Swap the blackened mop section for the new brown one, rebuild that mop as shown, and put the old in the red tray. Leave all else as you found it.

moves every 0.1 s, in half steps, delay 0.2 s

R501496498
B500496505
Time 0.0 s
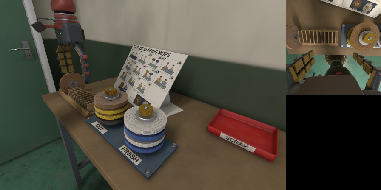C526 R439542373500600500577500436132e394403308

B501486516
R502498494 B503473532
B505460548
B507449562
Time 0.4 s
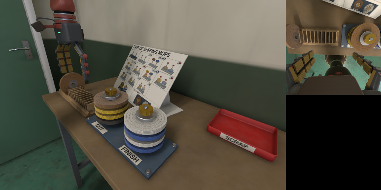C526 R439542373501600500579499438132e395403307

B508441571
B509437575
B509437575
B509441571
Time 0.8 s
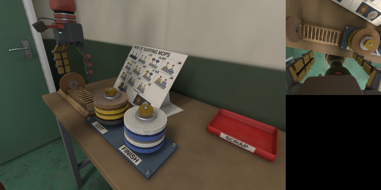C526 R439542373500600500588500453132e405403302

B507448562
B505458550
B503470535
B502485518
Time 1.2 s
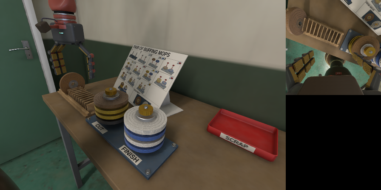C526 R439542374500600500595500470132e419404297

hold
hold
hold
hold
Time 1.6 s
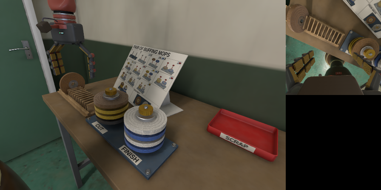C526 R438542374500600500597500475132e424403296

hold
R514494493500522500460
R520490491500546500460
R531486487500572500460
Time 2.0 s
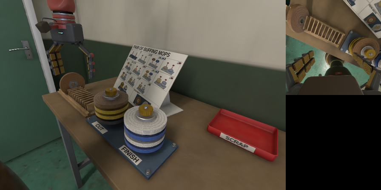C526 R438542374500600500597500474132e424403296

R538484485500588500500
R542482483500596500460
R544482482500598500460
R544482482500598500460
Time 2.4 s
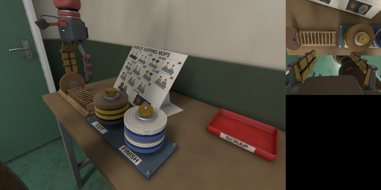C526 R444540371500600500570500429116e425403294

R542482483500600500460
R542482483500600500464
R543482483500598500500
R543482483498598499500
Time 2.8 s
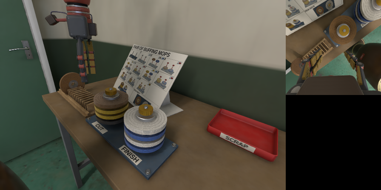C526 R453537368499600500508500400080e427402291

R542482483498600499500
R543484483498600499500
R544484482500600500500
R542484483500600500500
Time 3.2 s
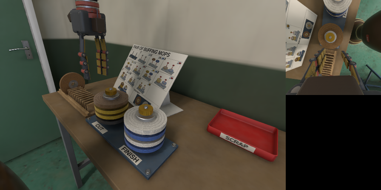C526 R461534365499600500442500418058e429401288

R542484483498600499500
R541492482498598499500
R540500484498594499500
R530514486500574500500
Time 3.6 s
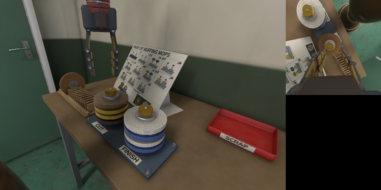C526 R470531362499600500403499475058e431400286

R520520491500548497500
R508518494500524497500
R503506497
R500500497500502500500
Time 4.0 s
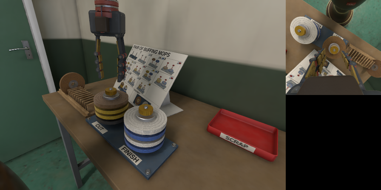C526 R476535360500600500402500520058e434401287

hold
hold
hold
hold
hold
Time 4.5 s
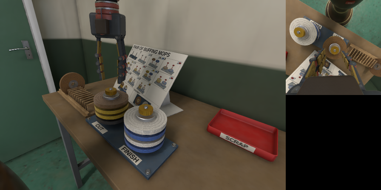C526 R476535360500600500403500522058e434402288

hold
R498494496
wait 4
R496512499500506500500
R492528501500512500500
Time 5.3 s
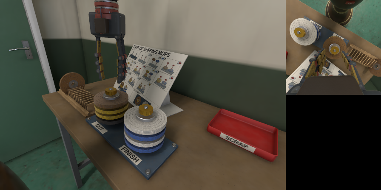C526 R476535360500600500403500522058e434402288

R492542501500512500500
R496544502
R498540499
R498532499502502501500
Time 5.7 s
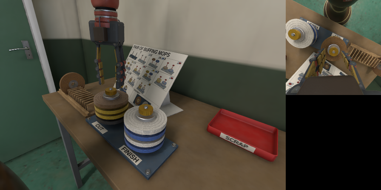C526 R474541360500600500404500529058e435403291

R500518497
R500508497
R500498497501500498500
hold
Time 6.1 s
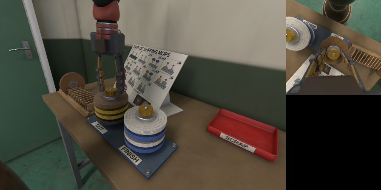C526 R474548360499600500404499530058e437405294

hold
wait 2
R501498498500500500472
hold
hold
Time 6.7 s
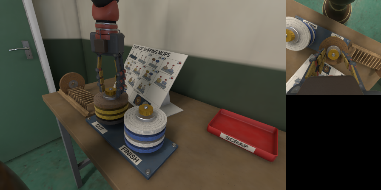C526 R474548360500600500404500530058e437405294

hold
hold
hold
hold
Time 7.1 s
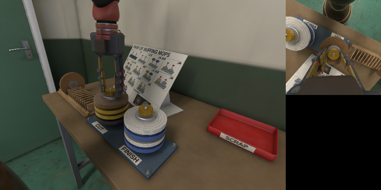C526 R474548360500600500404500530044e437405294

hold
hold
hold
R501496498500472500500
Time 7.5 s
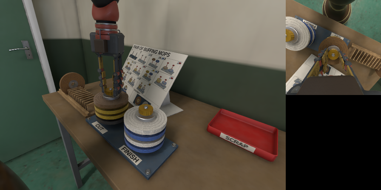C526 R474548360500600500405499530038e437405294

R501496498500424500500
R501496498501386498500
R501496498501372498500
R501496498501370498500
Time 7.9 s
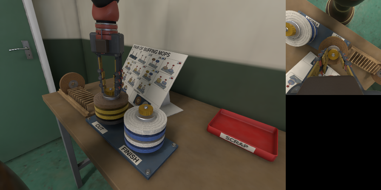C526 R474548360499600500400499508038e437405295

R501496498501370498500
R501496498501372498500
R501496498503372500500
R500496497503370500500
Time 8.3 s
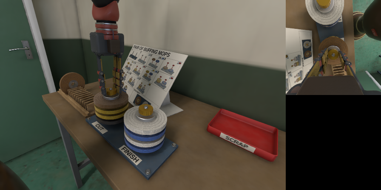C526 R474548360500600500431500428038e437406295

R500496497503370500500
R500496497501370498500
R500496497502372501500
R500496497502372501500
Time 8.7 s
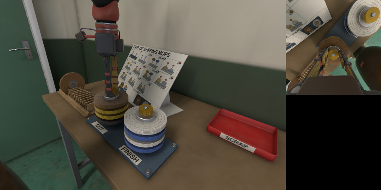C526 R474548360500600500514500401038e437406294

R500496497502370501500
R500496497502370501500
R500496497500370500500
R500496497500372500500
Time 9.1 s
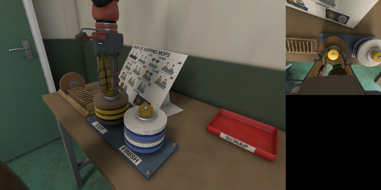C526 R474548360500600500586500449038e437406294

R500496497500370500500
R500496497500370500500
R500496497500370500500
R500496497500372500500
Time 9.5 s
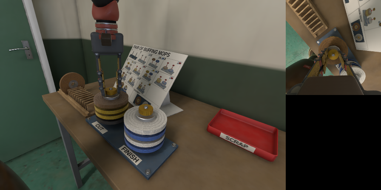C526 R474548361500600500594500535038e437406294

R500496497500370500500
R501496496501370498500
R501496496501370498500
R501496496503372500500
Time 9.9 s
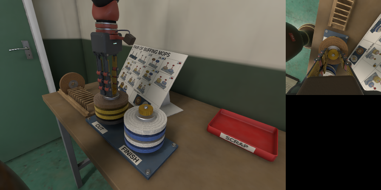C526 R474547361500600500531500595038e437406294

R501496496502370501500
R501496496500398500500
R501498496500446500500
R501498496500484500500
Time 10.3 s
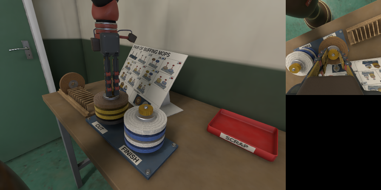C526 R474547361500600500445500583038e437406294

hold
hold
R501498496500500500514
R501498496500500500508
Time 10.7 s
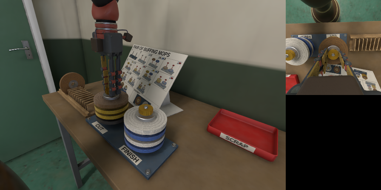C526 R474547360500600500426500567038e437406294

hold
hold
R500496500
R500496500
R500496500500510500500
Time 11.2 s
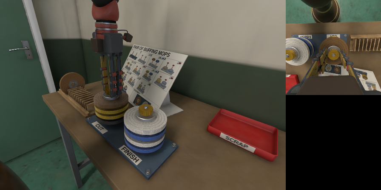C526 R474548360500600500426500567046e437406294

R500498497500550500500
R500498497500596500500
R500498497500624500500
R498496499500630500500
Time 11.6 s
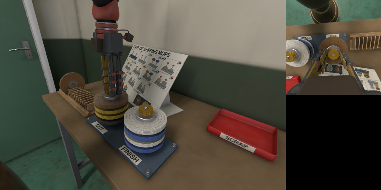C526 R474547360500600500435500576046e437406294

R498496499500630500500
R500496497500628500500
R501498498500628500500
R501498498500628500500
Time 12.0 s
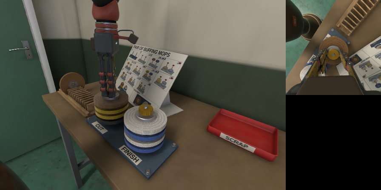C526 R474547360499600500517500599046e437406294

R501498498500630500500
R500496497500630500500
R500496497500630500500
R498496499499628502500
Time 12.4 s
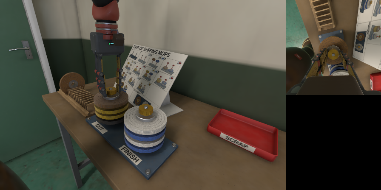C526 R474548360500600501587500549046e437406294

R498496499499628502500
R498496499499628502500
R500498497500630500500
R500498497500630500500
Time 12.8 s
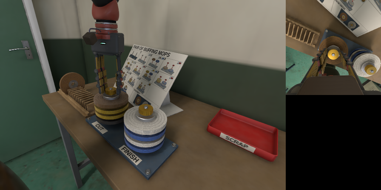C526 R474547360500600500592500462046e437406294

R500498497500628500500
R500496497500628500500
R500496497500630500500
R500496497500630500500
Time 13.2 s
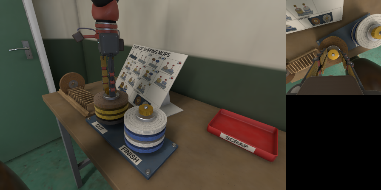C526 R474547360500600500528500404046e437406294

R500496500500628500500
R500498500500620500500e505498512
R498498499500580500500
hold
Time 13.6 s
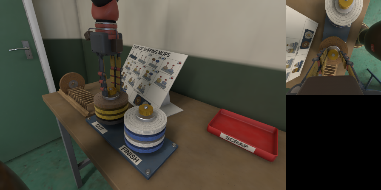C526 R474547360500600500442500418046e437406294

hold
R500496497
R500496497500500500500
hold
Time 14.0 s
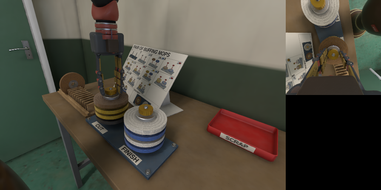C526 R474548360500600500418500443046e437405294

hold
R501496498502500501484
hold
R500498497500500500500
hold
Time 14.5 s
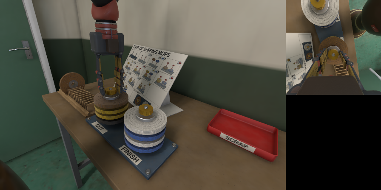C526 R474547360500600500418500443046e437405294

R498498499
hold
hold
hold
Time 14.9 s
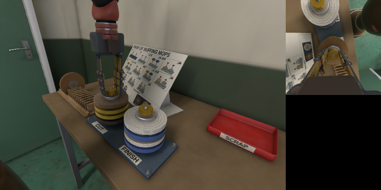C526 R474548360500600500418500443038e437405294

hold
R500496497500500500490
R500496497500474500500
R500496497500426500500
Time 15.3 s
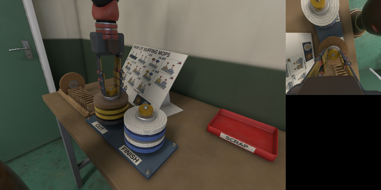C526 R474548360500600500418500443038e437405294

R498496499500386500500
R498496499502372501500
R500496497502372501500
R500496497502372501500
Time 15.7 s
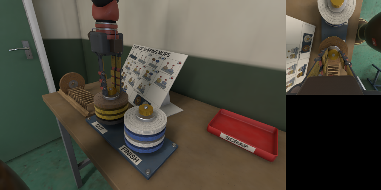C526 R474548360500600500449500414038e437405294

R500496497501370498500
R500496497501370498500
R498496496503370500500
R498496496502370501500
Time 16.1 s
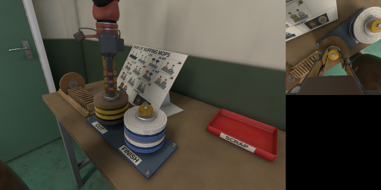C526 R474547360500600500535500406038e437405294

R498496496500370500500
R498496496500372500500
R500496497500372500500
R501496496500370500500
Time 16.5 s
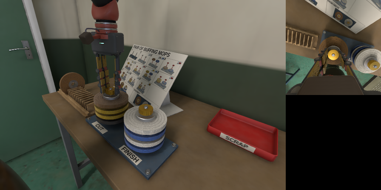C526 R474547361500600500595500470038e437405294

R501496496500370500500
R501496496500370500500
R501496496500372500500
R501496496500372500500
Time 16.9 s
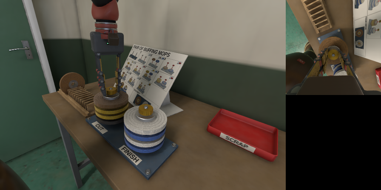C526 R474547361500600500583500555038e437405294

R501496496500370500500
R501496496500370500500
R503496497501370498500
R503496497501370498500
